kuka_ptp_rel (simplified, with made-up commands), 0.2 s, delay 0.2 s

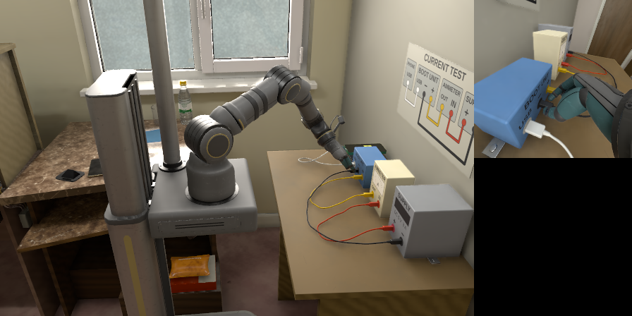R joints -27 61 22 77 106 -79 10, 537 202 43, 62 -7 -78, -10 -99 1, 7, tips 10 26 104, 13 54 105, 6 38 53. Torso joints 573. Base. Camera 78 -905 693, 5 88 -47, 100 -7 -3

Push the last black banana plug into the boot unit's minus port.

PTP_REL {A1 0.50, A2 -10.15, A3 2.53, A4 14.28, A5 -1.73, A6 3.19, A7 1.98}
GRIP(27.0)
SET_middle({middle_x 0.0, middle_y -0.1, middle_z 2.6})
